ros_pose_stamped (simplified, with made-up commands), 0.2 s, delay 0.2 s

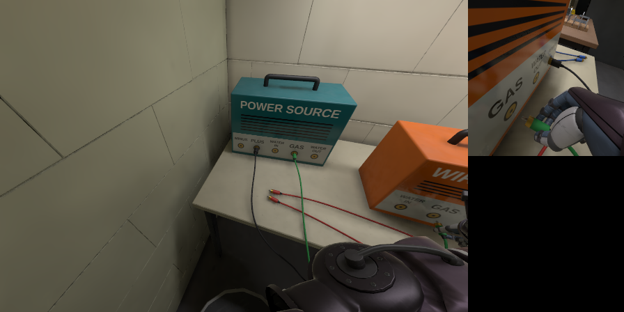R -7 -700 860, 39 -20 -90, -73 -66 -17, 10, tips 11 27 105, 21 49 106, 5 50 105, -9 36 47, -18 35 43. Base. Head -28 43. Camera 122 -42 1360, 65 -34 -68, -46 -89 0
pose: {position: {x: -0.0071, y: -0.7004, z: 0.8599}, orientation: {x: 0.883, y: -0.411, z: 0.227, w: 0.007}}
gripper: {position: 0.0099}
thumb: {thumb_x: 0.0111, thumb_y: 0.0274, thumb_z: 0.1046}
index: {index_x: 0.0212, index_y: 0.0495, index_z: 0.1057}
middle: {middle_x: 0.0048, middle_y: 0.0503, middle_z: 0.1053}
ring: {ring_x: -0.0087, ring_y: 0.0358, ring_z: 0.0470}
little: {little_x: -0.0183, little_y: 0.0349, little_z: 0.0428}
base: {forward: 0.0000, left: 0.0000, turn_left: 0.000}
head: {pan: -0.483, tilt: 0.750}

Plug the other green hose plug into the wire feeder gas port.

pose: {position: {x: 0.0093, y: -0.7176, z: 0.8561}, orientation: {x: 0.866, y: -0.437, z: 0.241, w: 0.022}}
gripper: {position: 0.0000}
thumb: {thumb_x: 0.0139, thumb_y: 0.0496, thumb_z: 0.0956}
index: {index_x: 0.0174, index_y: 0.0372, index_z: 0.1009}
middle: {middle_x: 0.0044, middle_y: 0.0405, middle_z: 0.1010}
ring: {ring_x: -0.0090, ring_y: 0.0353, ring_z: 0.0466}
little: {little_x: -0.0180, little_y: 0.0348, little_z: 0.0427}
base: {forward: 0.0001, left: -0.0001, turn_left: 0.000}
